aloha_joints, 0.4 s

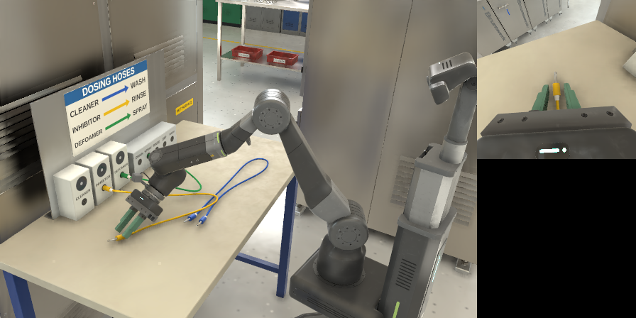R joints -32 42 70 60 45 -85, 567 441 849, 12 80 -59, 99 -16 0, 30. Torso joints 283. Base. Camera -345 1119 1693, 52 -71 -48, -79 -61 3
[-0.560, 0.735, 1.221, 1.052, 0.779, -1.488, 0.27, 0.283, 0.000, 0.000, 0.000]

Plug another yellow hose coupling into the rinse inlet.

[-0.560, 0.752, 1.226, 1.071, 0.769, -1.516, 0.27, 0.283, 0.000, 0.000, 0.000]
